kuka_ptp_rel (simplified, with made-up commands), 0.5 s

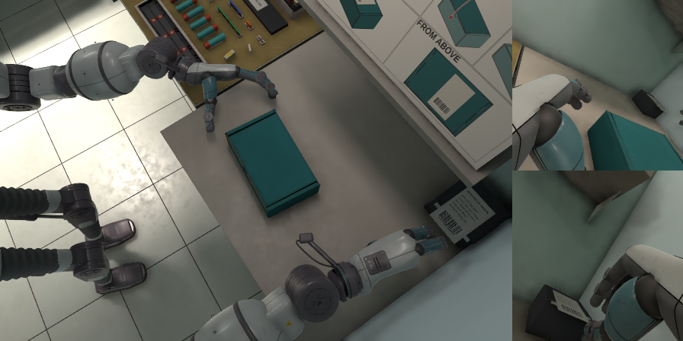R joints 50 46 -26 88 -10 -20 62, 913 -427 119, 74 -1 -68, 68 -2 74, 22, tips 22 37 153, 29 79 155, 6 79 155. L joints 28 17 -15 110 49 -40 45, 686 12 56, 17 -92 -36, -98 -18 -1, 119, tips 22 31 141, 30 -148 141, 6 -148 142. Torso joints 466. Base. Camera 613 -455 934, 6 33 -94, 94 -34 -6

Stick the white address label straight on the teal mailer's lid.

R: PTP_REL {A1 2.81, A2 -5.50, A3 0.11, A4 -8.89, A5 -2.76, A6 4.86, A7 -1.53}
R: GRIP(21.8)
L: PTP_REL {A1 -0.10, A2 -0.03, A3 0.01, A4 0.20, A5 -0.17, A6 -0.05, A7 0.08}
L: GRIP(118.8)
